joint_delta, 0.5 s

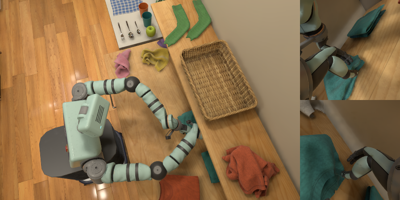R joints 107 45 -73 53 95 -60 36, 801 -145 854, 10 3 -99, 95 28 11, 33, tips 12 16 104, 17 62 105, 3 62 105. L joints 125 19 -95 65 84 -58 82, 673 -149 840, 14 -7 -99, -92 37 -16, 27, tips 13 -20 104, 17 -60 105, 3 -60 105. Torso joints 87. Base. Camera 414 -392 2130, 8 37 -93, 96 -28 -4

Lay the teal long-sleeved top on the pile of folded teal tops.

R433524619489645511156499t500500500i500500500m500500500 L508501486506496509511499t500500500i500500500m500500500
